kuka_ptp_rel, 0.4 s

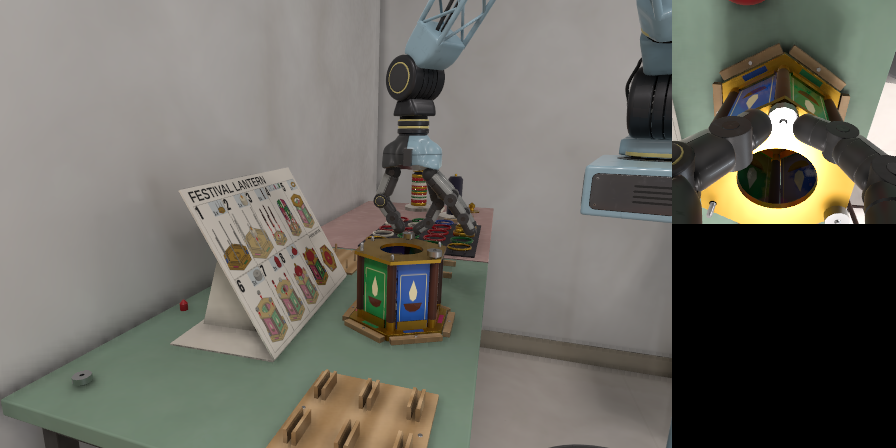R joints -80 39 -60 131 56 41 143, 467 243 170, 0 0 -100, -96 -28 0, 15, tips 0 -21 175, 30 116 164, 0 17 175, -30 116 164. Torso joints 566. Camera 108 1027 357, 55 -81 -21, -83 -56 0

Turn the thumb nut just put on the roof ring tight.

PTP_REL {A1 6.09, A2 -5.11, A3 8.79, A4 0.03, A5 -8.37, A6 -5.92, A7 -33.79}
GRIP(33.1)
SET_thumb({thumb_x 0.0, thumb_y -1.3, thumb_z 0.4})
SET_index({index_x 0.0, index_y 1.1, index_z -2.0})
SET_middle({middle_x 0.0, middle_y 1.2, middle_z -0.6})
SET_ring({ring_x 0.0, ring_y 1.0, ring_z -0.9})
